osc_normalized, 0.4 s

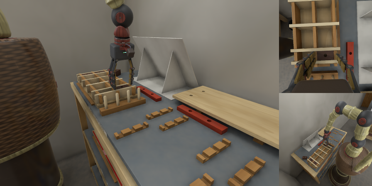R 449 -146 96, 4 18 -98, 97 -23 0, 76. Base. Camera 40 -690 321, 64 67 -38, 71 -70 -3

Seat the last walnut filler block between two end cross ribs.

[0.002, 0.000, 0.175, 0.000, 0.000, 0.000, -0.16, 0.000, 0.000, 0.000]
